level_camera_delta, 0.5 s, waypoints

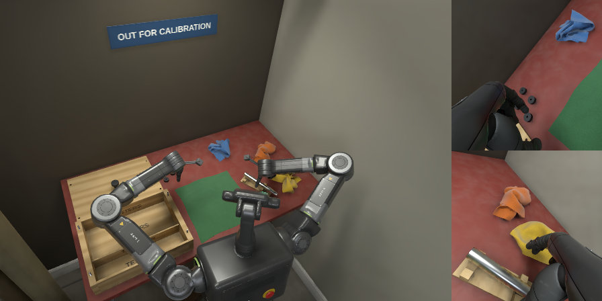R 280 1106 958, -9 99 6, 54 0 84, 96, tips 15 -11 123, 23 105 125, 6 104 126, -10 40 75, -21 38 73. L -131 1033 889, 0 100 0, 15 0 -99, 27, tips 15 -18 124, 15 -76 125, 6 -44 74, -10 -40 66, -22 -39 60. Base. Camera 2026, 6 69 72, 100 -9 0

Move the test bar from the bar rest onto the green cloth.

R500503500500500500481t500516501i501488501m500490499r501500492l500501487 L500500500500500500499t500500500i500501500m500500499r500500500l500500500
